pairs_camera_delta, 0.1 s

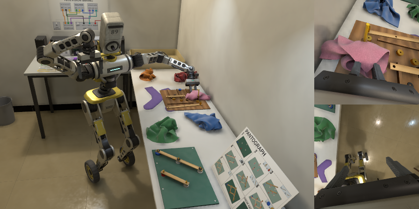R -360 -167 1387, -5 86 51, -79 28 -55, 110. L 300 -89 2081, 9 96 -27, -98 5 -17, 27. Base. Camera 999, 5 -86 -51

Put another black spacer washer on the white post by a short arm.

R: position x=+0 y=+0 z=+0 | L: position x=+0 y=+8 z=-2 | base forward=+0 left=+0 turn_left=+0.0
